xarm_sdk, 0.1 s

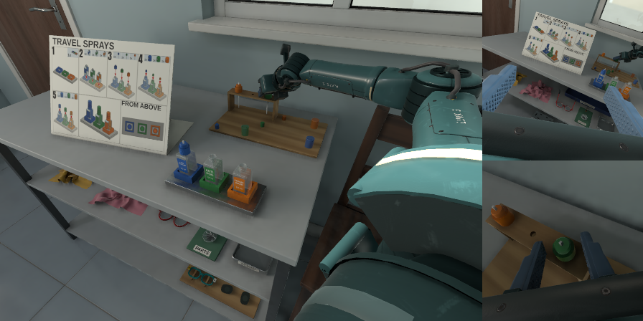R 593 -616 103, 71 -34 -62, -43 -90 0, 44. L 342 312 284, 71 -70 -7, -70 -71 3, 110. Base. Head -41 40. Camera 93 -56 431, 58 -50 -64, -66 -75 0
right.set_servo_cartesian([593.1, -616.3, 102.7, 179.5, -52.0, -25.0])
right.set_gripper_position(343)
left.set_servo_cartesian([342.4, 312.3, 283.6, 155.5, -85.6, -20.2])
left.set_gripper_position(850)
base.move(0.0, 0.0, 0.0)
head.move(-41.3, 40.1)

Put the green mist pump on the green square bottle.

right.set_servo_cartesian([593.1, -616.3, 102.8, 179.5, -52.0, -25.0])
right.set_gripper_position(34)
left.set_servo_cartesian([342.4, 312.3, 283.5, 155.3, -85.6, -20.1])
base.move(0.0, 0.1, 0.0)
